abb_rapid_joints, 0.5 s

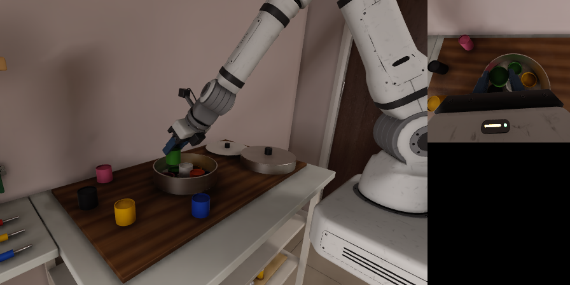R joints -38 25 122 -112 18 -46, 551 299 124, 66 15 -74, 20 -98 -1, 43. Torso joints 463. Camera -18 667 357, 70 -65 -30, -67 -74 4
MoveAbsJ [-37.8,25.1,122.4,-112.5,18.3,-46.1], vmax, fine, tool0;
g_MoveTo 42.8;
Set_torso [463.3];

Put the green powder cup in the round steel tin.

MoveAbsJ [-30.2,27.7,118.6,-118.4,15.3,-45.0], vmax, fine, tool0;
g_MoveTo 33.0;
